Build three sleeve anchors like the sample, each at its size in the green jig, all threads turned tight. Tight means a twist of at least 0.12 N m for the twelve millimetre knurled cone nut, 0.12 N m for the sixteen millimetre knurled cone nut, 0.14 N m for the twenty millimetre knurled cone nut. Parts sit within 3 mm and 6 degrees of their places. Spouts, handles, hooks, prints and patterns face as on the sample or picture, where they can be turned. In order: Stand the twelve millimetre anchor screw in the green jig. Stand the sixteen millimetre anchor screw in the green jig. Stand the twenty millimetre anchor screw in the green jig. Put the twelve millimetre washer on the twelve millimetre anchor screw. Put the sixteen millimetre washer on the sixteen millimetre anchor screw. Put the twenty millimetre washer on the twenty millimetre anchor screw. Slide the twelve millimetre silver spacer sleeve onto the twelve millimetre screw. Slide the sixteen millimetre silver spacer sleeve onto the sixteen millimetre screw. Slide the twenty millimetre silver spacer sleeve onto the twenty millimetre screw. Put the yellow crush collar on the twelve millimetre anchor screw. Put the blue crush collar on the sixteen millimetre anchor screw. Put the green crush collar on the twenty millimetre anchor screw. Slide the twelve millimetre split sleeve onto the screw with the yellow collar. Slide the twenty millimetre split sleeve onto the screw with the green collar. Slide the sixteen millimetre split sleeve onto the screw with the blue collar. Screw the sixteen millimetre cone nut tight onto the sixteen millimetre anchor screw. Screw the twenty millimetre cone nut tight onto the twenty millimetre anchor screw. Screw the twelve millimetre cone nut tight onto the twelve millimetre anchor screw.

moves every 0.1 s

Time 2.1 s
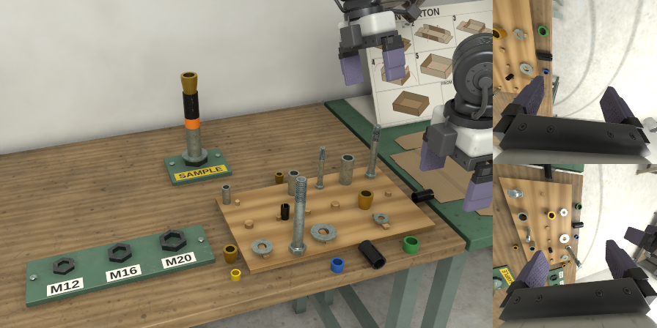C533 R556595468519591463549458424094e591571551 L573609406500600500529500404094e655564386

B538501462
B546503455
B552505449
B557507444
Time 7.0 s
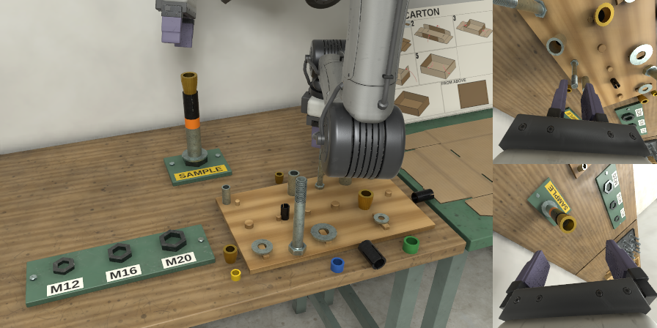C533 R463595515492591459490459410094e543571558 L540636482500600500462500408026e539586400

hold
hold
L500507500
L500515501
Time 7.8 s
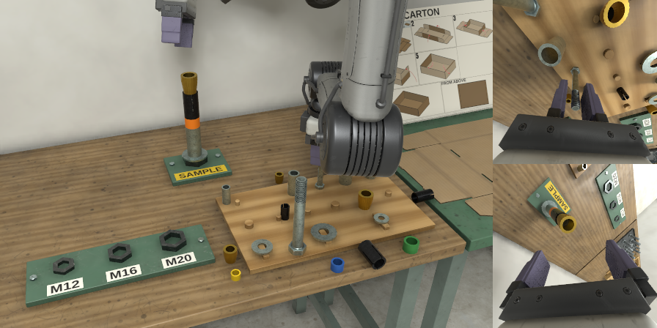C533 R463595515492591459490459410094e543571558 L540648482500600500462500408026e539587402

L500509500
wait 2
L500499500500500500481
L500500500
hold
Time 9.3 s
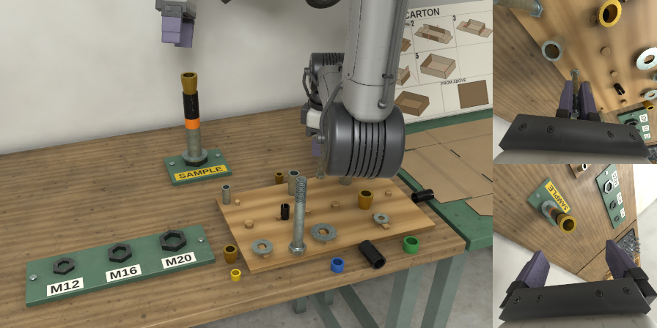C533 R463595515492591459490459410094e543571558 L539640482500600500462500408011e539586400

L475464488500498500500e483496487
L461479481500496500500
L453492477500494500500
L451500476500492501500
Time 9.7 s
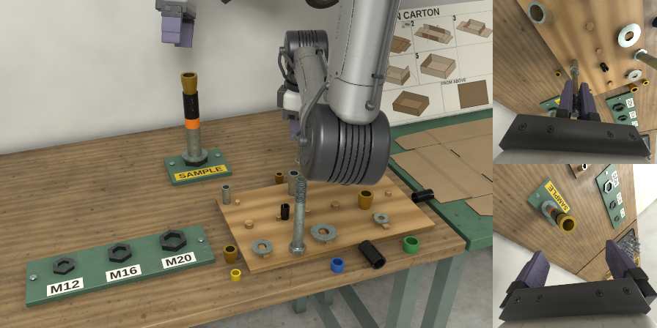C533 R463595515492591459490458410094e543571558 L525629474500600500467501406011e531584393

L451504476500491501500
L452504476499491500500
L451503476500491500500
L451503476500491500500e479489484
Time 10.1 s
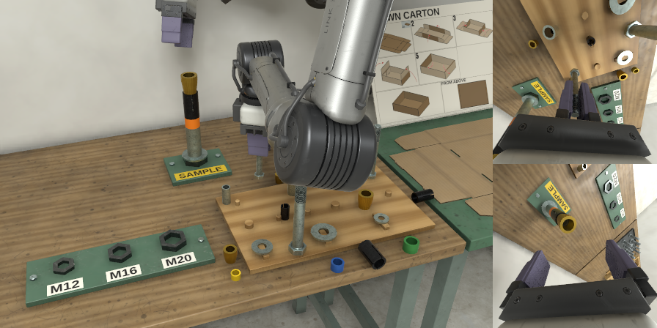C533 R463595515492591459490459410094e543571558 L504631464500600500480500402011e523580385

L451504476500491500500e479488486
L451504476500491501500
L451503476500491501500
L452503476500491500500
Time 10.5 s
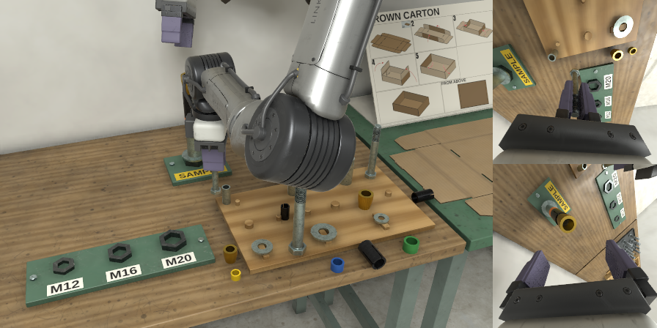C533 R463595515492591459490459410094e543571558 L483633453500600500493500400011e515575379

L451503476500491500500
L451503476500491500500
L451503476500491500500
L451503476499491501500
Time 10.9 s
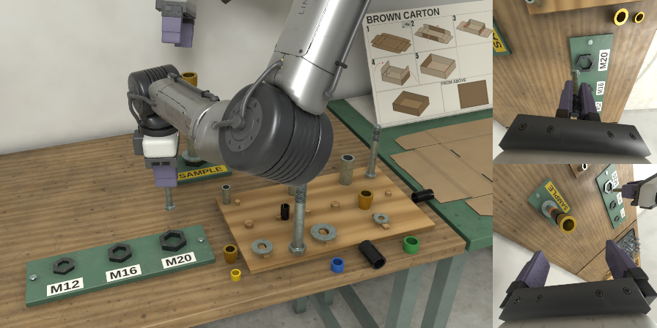C533 R463595515492591459490459410094e543571558 L461634443501600500507500400011e508571378

L452503477500491501500
L452503477500491500500
L451503476500491500500
L451503476500491501500
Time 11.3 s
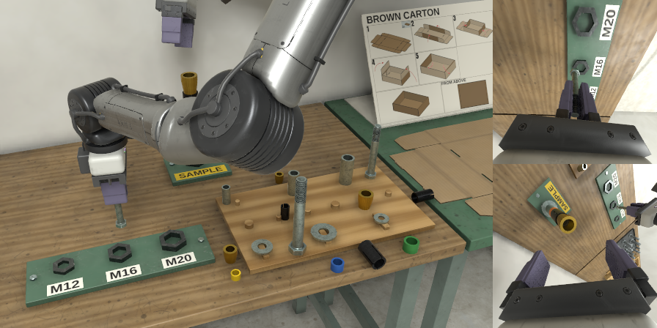C533 R463595515492591459490459410094e543571558 L440636432500600500521500402011e500569381

L452503476500492501500
L454504477499493500500
L462507482499495500500
L473510488
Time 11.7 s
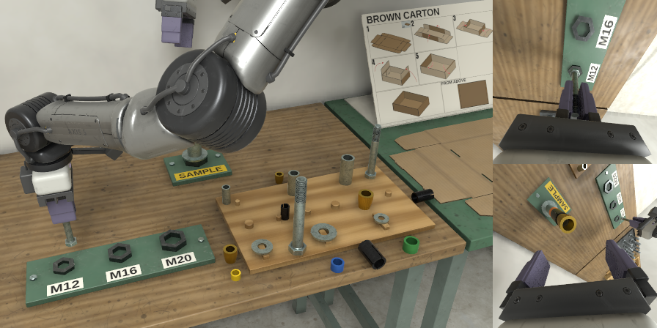C533 R463595515492591459490459410094e543571558 L421638423500600500531500405011e490566388

L487514494
L496516498
L500512500
L500505500
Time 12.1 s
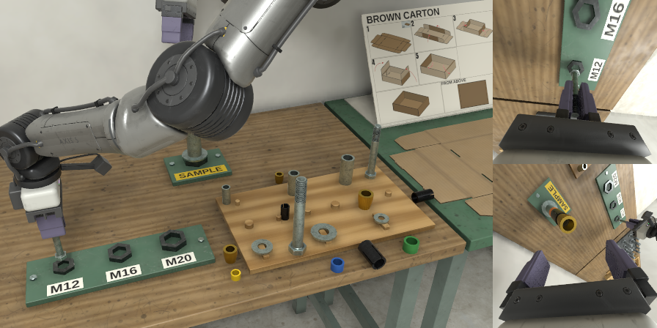C533 R463595515492591459490459410094e543571558 L417644421500600500531500405011e487566393

L500501499
L500501500
hold
hold
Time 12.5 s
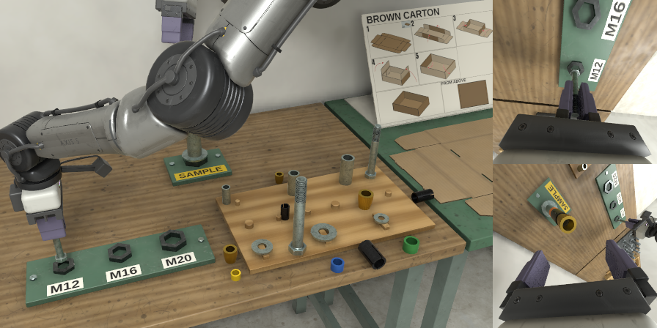C533 R463595515492591459490459410094e543571558 L417645421500600500531500405011e487566394

hold
L501503499501497500500
L502507499501495499500
L502509499500496499500
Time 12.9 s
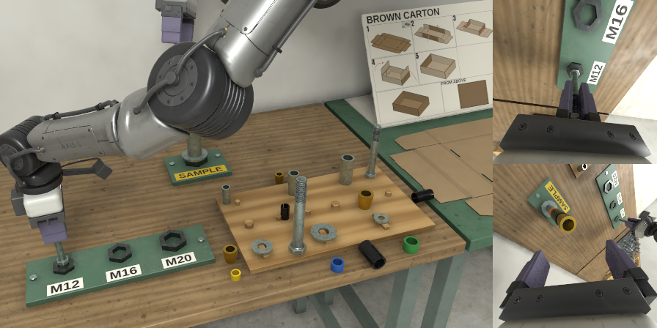C533 R463595515492591459490459410094e543571558 L418646421501600500534500406011e487566394

L500507500500499500500
L500504500500503500500
L500502500500506500500
L500501501500507500500
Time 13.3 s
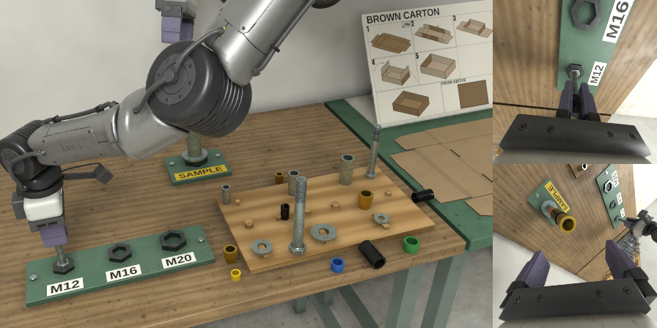C533 R463595515492591459490459410094e543571558 L418648420501600500530500405011e487566396

L500501501500506500500
hold
hold
L501500500501501500500
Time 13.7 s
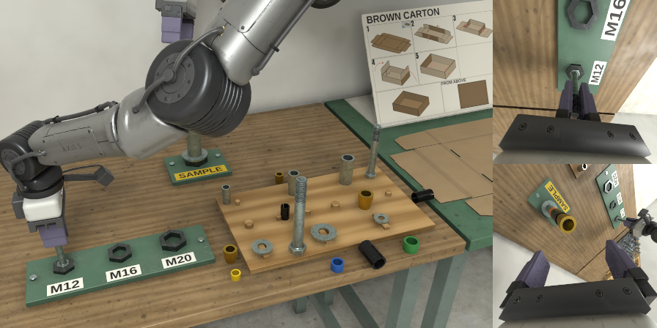C533 R463595515492591459490459410094e543571558 L418648421501600500526500404011e486566396

hold
hold
L500501501500500499500
L500502501500500499512
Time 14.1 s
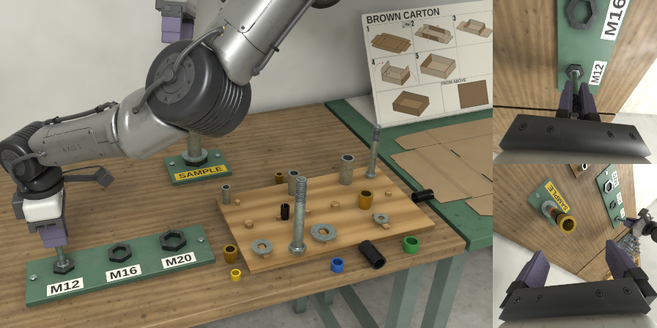C533 R463595515492591459490459410094e543571558 L418649420501600500526500403011e487566396

hold
hold
hold
hold
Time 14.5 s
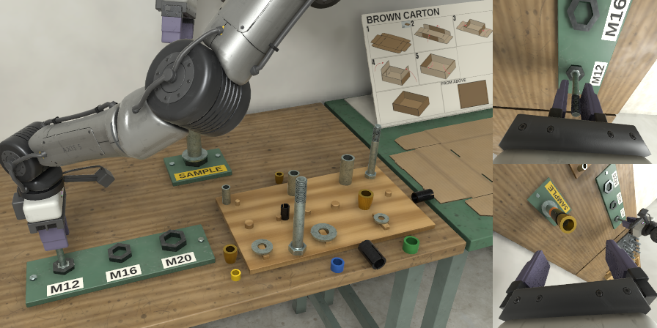C533 R463595515492591459490459410094e543571558 L418649421501600500526500403023e486566397

hold
hold
L500501500
hold
L500500500
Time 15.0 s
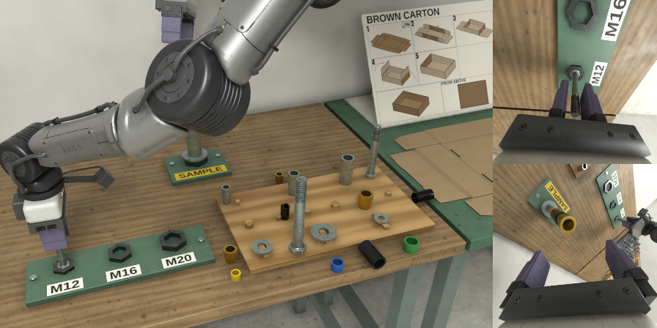C533 R463595515492591459490459410094e543571558 L418649421501600500526500403023e486566397

hold
L500498500
L500490500
L500478500
